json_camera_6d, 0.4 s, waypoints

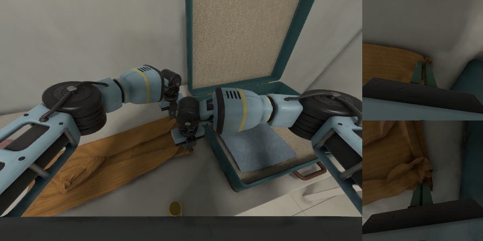R 26 113 513, 2 66 75, 94 -27 21, 3. L -46 -23 638, 0 66 75, 94 -26 24, 8. Base. Head 0 49. Camera 501, 0 -66 -75
{"right": {"position": [0.026, 0.113, 0.513], "rotation": [-0.340, -0.700, 0.627, 0.940, -0.266, 0.213], "gripper": 0.003}, "left": {"position": [-0.046, -0.023, 0.638], "rotation": [-0.352, -0.701, 0.621, 0.936, -0.260, 0.236], "gripper": 0.008}, "base": [0.000, 0.000, 0.000], "head": [-0.001, 0.850]}

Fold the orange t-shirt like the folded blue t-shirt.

{"right": {"position": [0.007, 0.090, 0.474], "rotation": [-0.341, -0.699, 0.628, 0.940, -0.267, 0.213], "gripper": 0.002}, "left": {"position": [-0.063, -0.045, 0.602], "rotation": [-0.343, -0.702, 0.624, 0.939, -0.254, 0.231], "gripper": 0.008}, "base": [0.000, 0.000, 0.000], "head": [-0.001, 0.852]}
